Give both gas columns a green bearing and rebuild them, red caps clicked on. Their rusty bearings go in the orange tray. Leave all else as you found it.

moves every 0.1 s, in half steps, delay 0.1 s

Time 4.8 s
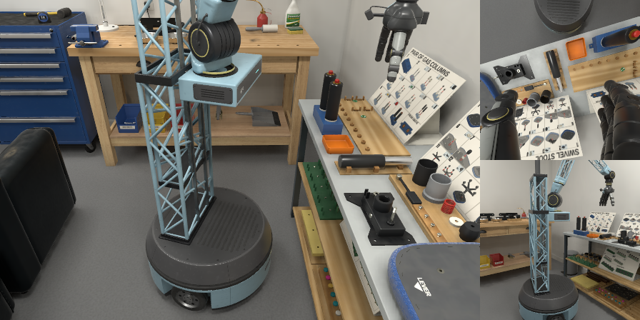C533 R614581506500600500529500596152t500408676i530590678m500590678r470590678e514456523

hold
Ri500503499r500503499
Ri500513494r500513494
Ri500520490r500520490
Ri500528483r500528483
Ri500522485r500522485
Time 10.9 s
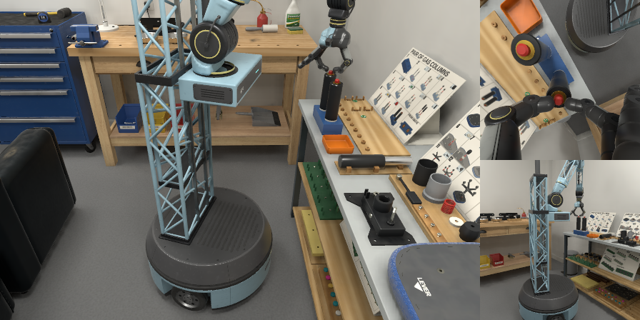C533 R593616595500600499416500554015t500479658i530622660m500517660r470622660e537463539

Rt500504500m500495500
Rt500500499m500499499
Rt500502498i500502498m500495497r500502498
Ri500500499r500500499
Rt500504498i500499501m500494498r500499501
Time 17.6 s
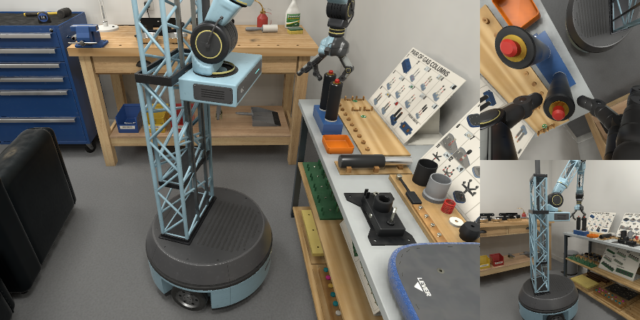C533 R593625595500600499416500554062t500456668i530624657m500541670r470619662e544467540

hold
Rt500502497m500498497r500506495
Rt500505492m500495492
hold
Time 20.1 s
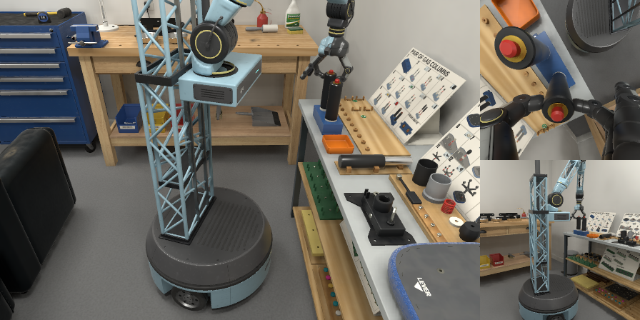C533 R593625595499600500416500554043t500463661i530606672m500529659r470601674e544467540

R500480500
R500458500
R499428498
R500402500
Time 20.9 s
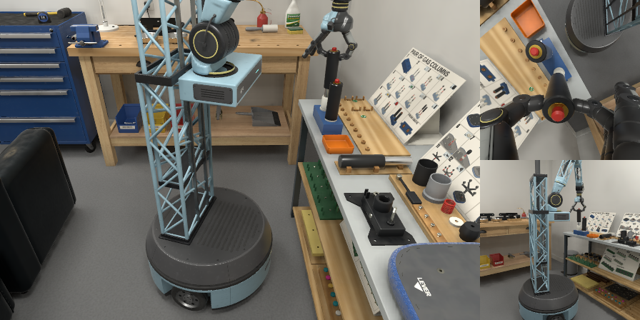C533 R593599595500600500416500554043t500463660i530606672m500529659r470600675e523457539

R499404506t500512495m500480491
R498430514
R501468530
R502500547
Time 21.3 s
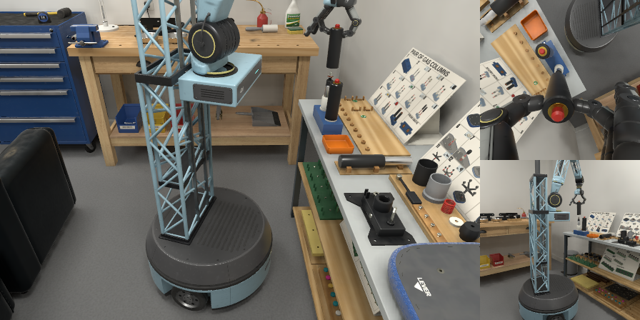C533 R593578597500600500416500554043t500463660i530606672m500529659r470600675e509452543

R500538561
R500564571
R500582571
R500590564
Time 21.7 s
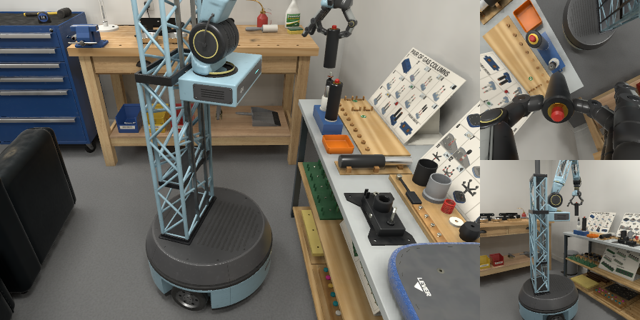C533 R593588610499600499416500554043t500463660i530606672m500529659r470600675e526457543

R498596558
R498598552
R500602548
R501602543
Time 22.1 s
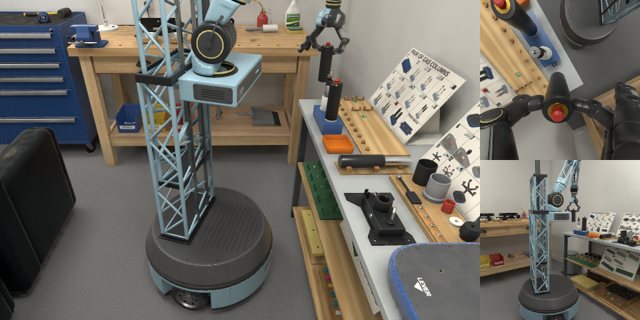C533 R592609622499600499416500554043t500462660i530606672m500529659r470600675e545467551

R499602534
R498596527
R498574514t500512496m500480490
R499548506
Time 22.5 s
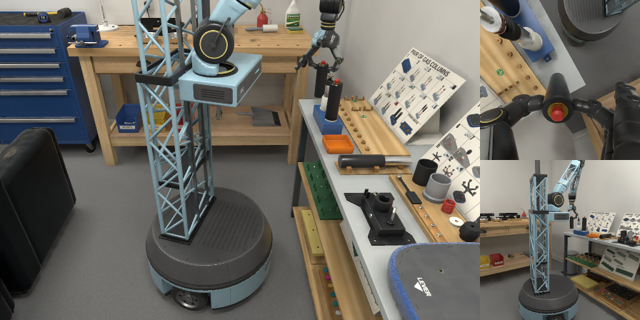C533 R592628629499600499416499554043t500462660i530606672m500529659r470600675e556476558

R499520498
R499504498
hold
hold
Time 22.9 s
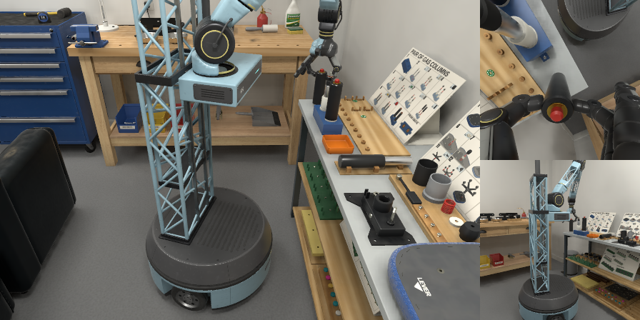C533 R592635630499600500416500554043t500462661i530606672m500528658r470600675e560479561

hold
hold
R500500500
hold
hold
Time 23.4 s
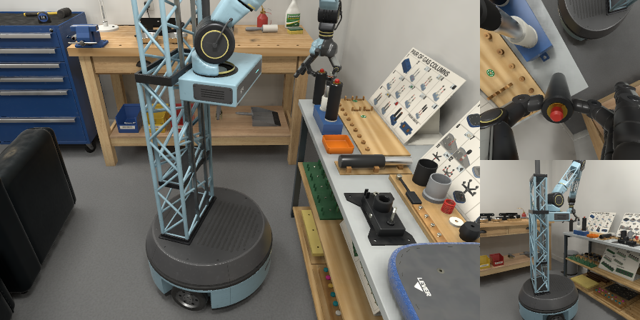C533 R592635630499600500416500554043t500462661i530606672m500528658r470600675e560479561

R499496498
hold
R500498500
R500506500
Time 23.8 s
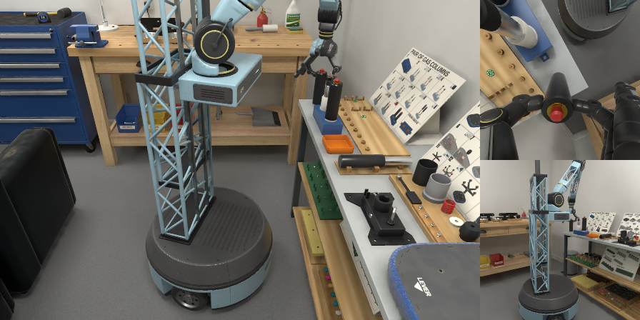C533 R592635630499600500416500554043t500462661i530606672m500528658r470600675e560479561

R500512500
R500514500500500503500
R500512500
R499510498
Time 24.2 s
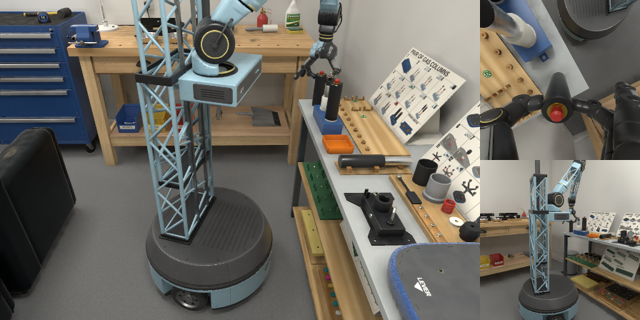C533 R592639630498600499416499554043t500462661i530606672m500528658r470600675e562481562

R499508498
R500504500
hold
hold
hold
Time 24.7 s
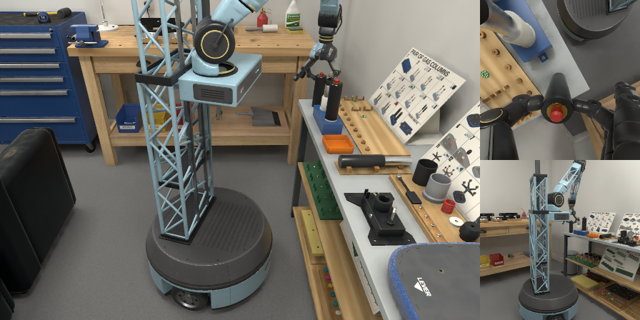C533 R592640630498600499416499554043t500462661i530606672m500528657r470600675e563481563

R499504498t500506499m500489496
R499506498t500501500m500499500
Rt500500501m500500501
Rt500499502
Rt500499503m500500499
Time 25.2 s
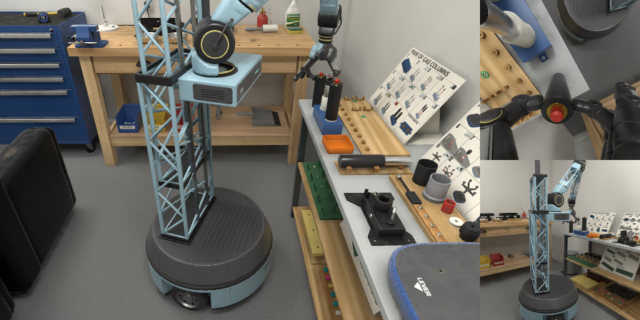C533 R592640630498600499416499554046t500461661i530606672m500530658r470600675e563482563

Rt500499503m500500499
R502500499t500494508i500501499m500505503r500502499
Rt500493509i500510493m500511513r500513492
R503500498t500494510m500516518r500514491
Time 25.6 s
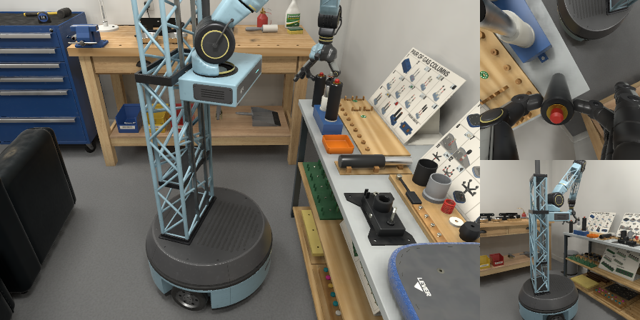C533 R592640630498600499416499554050t500458665i530606672m500531658r470600674e563482563

Rt500498505i500511492m500510512r500512492
Rt500499502i500509493m500503505r500510492
R500498500t500501499i500508493r500510492
Rt500503497i500506494m500499500r500509493
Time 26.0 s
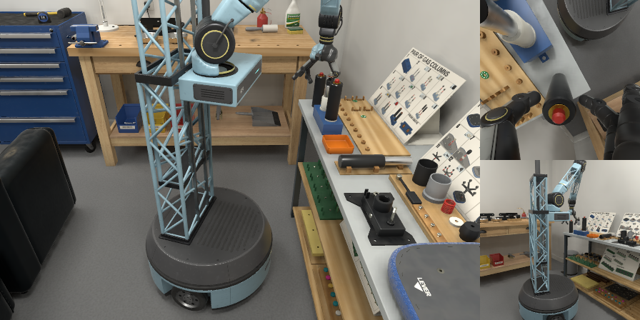C533 R592640629498600499416499554071t500451675i530618663m500545675r470615665e563482563

Rt500503497i500504496
Ri500503497r500502498
Ri500503497r500502498
R500498500t500502497i500505496m500498497
R500484500t500505492m500495492
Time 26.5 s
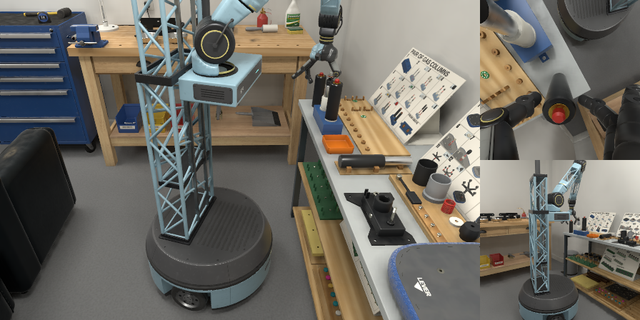C533 R592640629498600499416499554067t500454672i530619662m500544675r470622659e563482563

R499464498t500508487m500492487
R499438498t500510488m500491489
R500422497t500508492m500490493
R501424482500500500500t500506496m500490497
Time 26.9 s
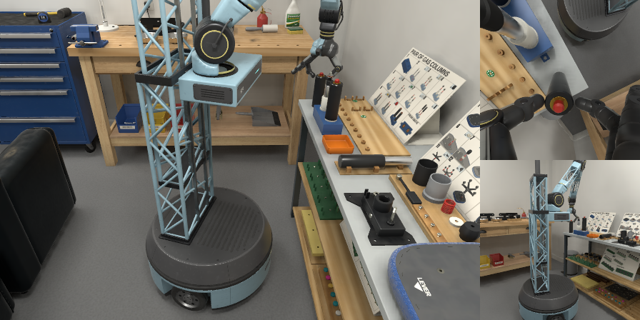C533 R592631629499600500416499554047t500464660i530623659m500534662r470622659e557476558

R500436462m500494499
R499442434500500500500t500503501m500495500
R499446412t500505502m500495500
R500454398t500504501m500499500
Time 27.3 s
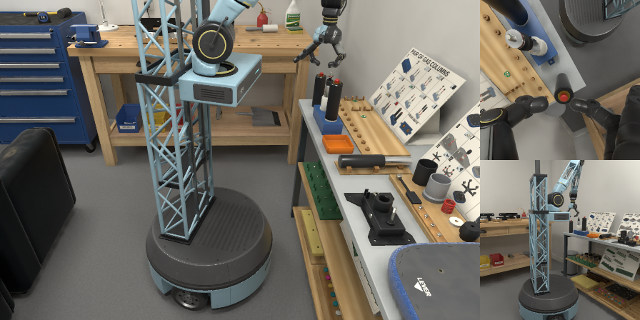C533 R593617619499600500416500554034t500469657i530623659m500526660r470622659e545467547

R502464396500500500500t500504499i500501499m500496498r500501499
R501482408t500500501i500502498m500499500r500503498
R500500426t500503500
R501522456t500502499i500501499m500495499r500502498
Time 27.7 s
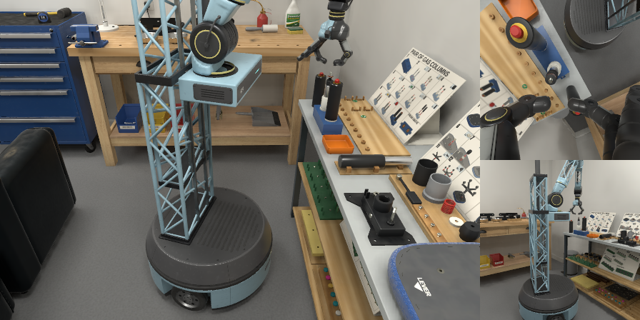C533 R593611601500600500416500554027t500473657i530623659m500523659r470622659e536462539

R502536480t500507497i500498502m500488495r500495504
R501538494t500499500i500502498m500500501r500501499
R500534497t500500501i500504496m500504502
R500520500i500504496m500507503
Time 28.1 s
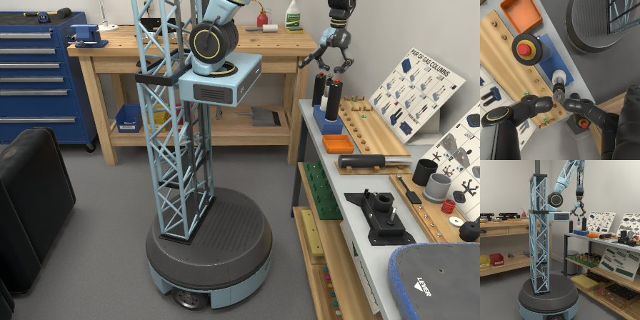C533 R594617594499600500416499554016t500476656i530621661m500516657r470621660e539464537

Ri500505496
hold
Ri500503497
Rt500503500m500498500
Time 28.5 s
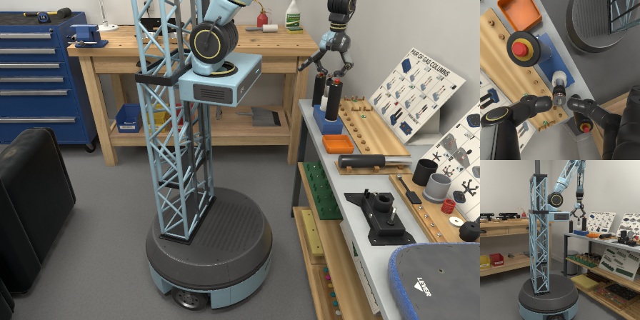C533 R594620594499600500416500554024t500475658i530624658m500522660r470624657e541465537

Rt500506500m500495500
Rt500505500
Rt500504500m500495500
Rt500503500m500496500
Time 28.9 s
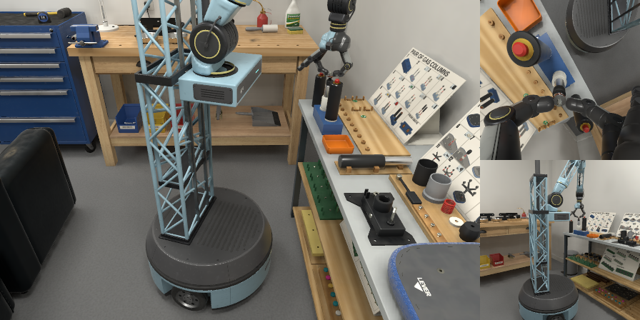C533 R594620594499600500416500554016t500479658i530625657m500518660r470624657e541465537

Rt500499500i500498502m500498499r500498502
Rt500499499i500494505m500498498r500494505
Ri500493506r500493506
Rt500502499i500493505m500497499r500493506
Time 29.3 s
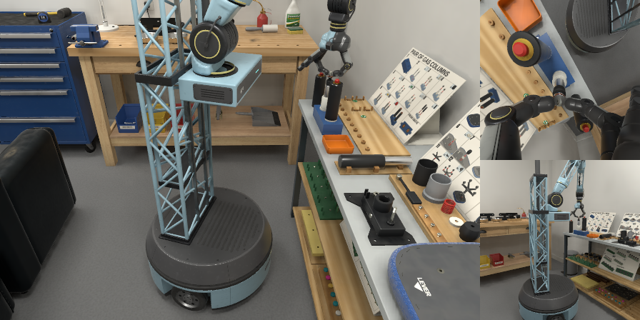C533 R594620594499600500416500554015t500479658i530623659m500517660r470623659e541465537

R499494498i500494505r500494504
R499490498r500495503
R500488500i500497502r500497502
R500488500
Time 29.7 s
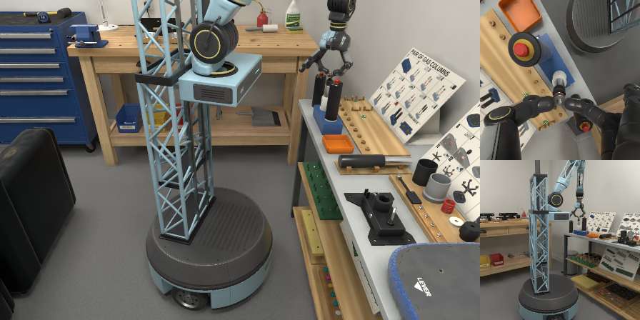C533 R593618594500600500416500554015t500479658i530615665m500517660r470613665e539464537

hold
hold
hold
Rt500501500m500499500
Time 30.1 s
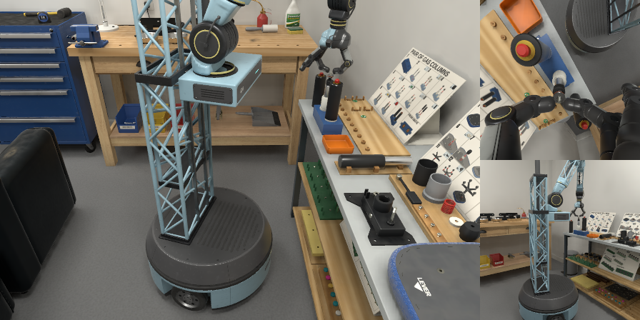C533 R593617594499600500416500554011t500480657i530613666m500515659r470613666e539464537

R500500500t500502501i500512491m500500501r500511491
R500504500t500501500i500509493m500499500r500509493
R500506500t500501500i500509493m500501500r500509492
Rt500501500m500501500
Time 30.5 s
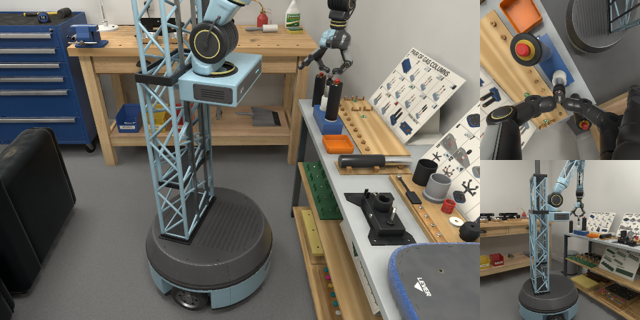C533 R593618594499600500416500554010t500482658i530623659m500514659r470622659e539464537

hold
Rt500499500m500502500
Rt500496500m500505500r500500501
Rt500493500m500507500r500500501
Rr500500501
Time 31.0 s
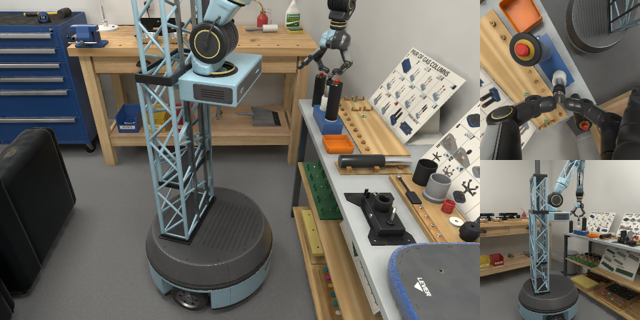C533 R593618594499600500416500554015t500480658i530625657m500518660r470625656e539464537

hold
hold
Rr500501499
R500502500
R500506500
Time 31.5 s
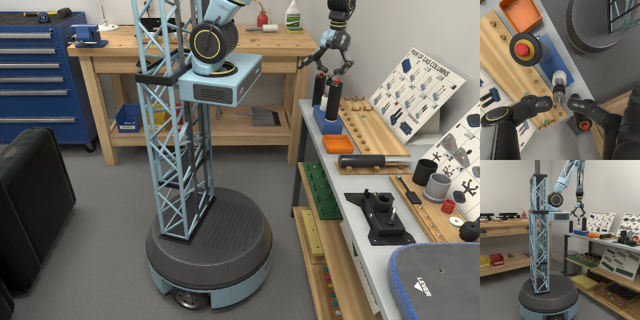C533 R593618594499600500416500554024t500475658i530625657m500522660r470623658e539464537

R500508500
R502508499
hold
hold
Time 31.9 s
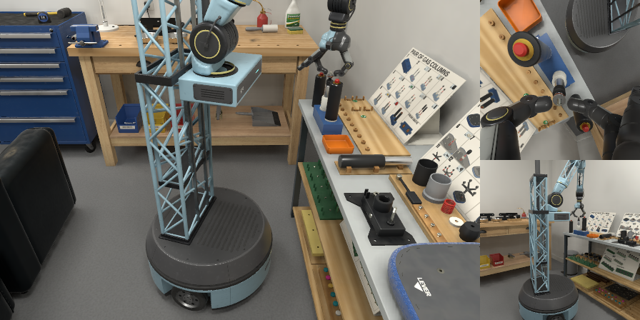C533 R594620594499600500416500554024t500475658i530625657m500522660r470623658e541465537

hold
Rt500503500m500498500
Rt500506500m500495500
hold
Rm500495500
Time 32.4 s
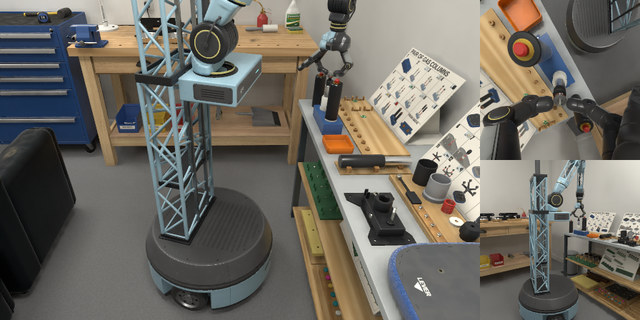C533 R594620594499600500416500554016t500479658i530625657m500519660r470623658e541465537

Rt500503500m500496500
Rt500499500m500499500
Rt500500499i500497502m500498499r500499501
Rt500501499i500496504m500497499r500497502
Ri500496504m500497499r500497503
Ri500493505r500497502
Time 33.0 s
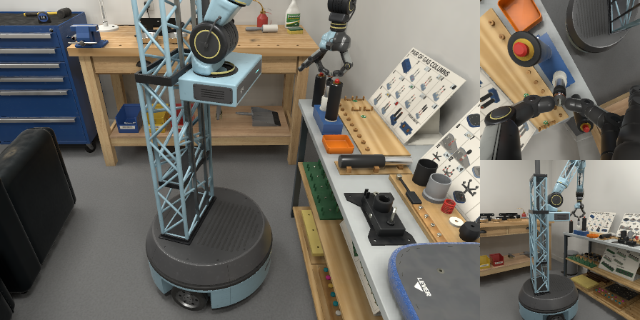C533 R594620594499600500416500554015t500479658i530622659m500517660r470622660e541465537

Ri500496503r500495504
R500494500
R500490500r500495504
R500488500
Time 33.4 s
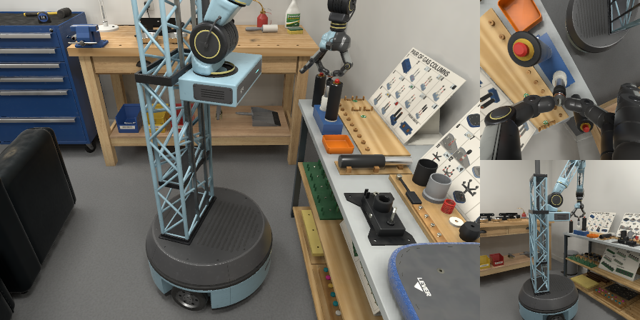C533 R594619594499600500416500554015t500479658i530613667m500517660r470616664e540465537

R499490498
R499494498
hold
hold
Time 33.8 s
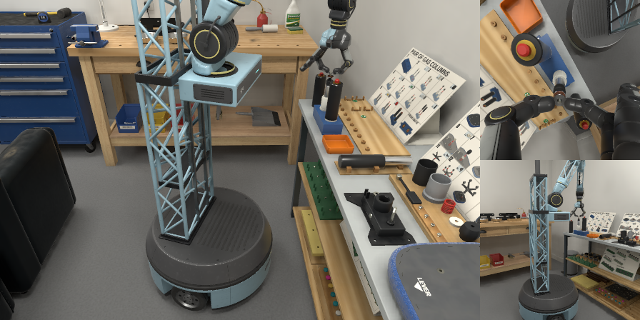C533 R594617594499600500416500554015t500479658i530613667m500517660r470613666e539464537

R500486500
R503476500501502502500
R517476502501504502500
R535490503501508502500
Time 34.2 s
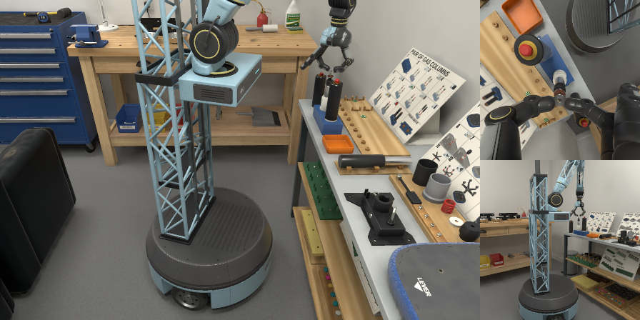C533 R594615594499600500416499554015t500479658i530613667m500517660r470613666e537463537

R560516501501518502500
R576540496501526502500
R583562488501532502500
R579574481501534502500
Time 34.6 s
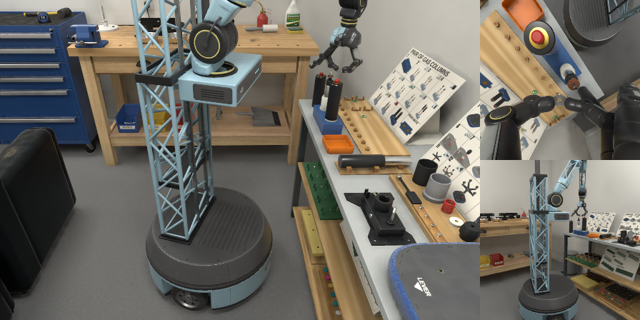C533 R608619595497600501425497566015t500479658i530613667m500517660r470613666e551471536

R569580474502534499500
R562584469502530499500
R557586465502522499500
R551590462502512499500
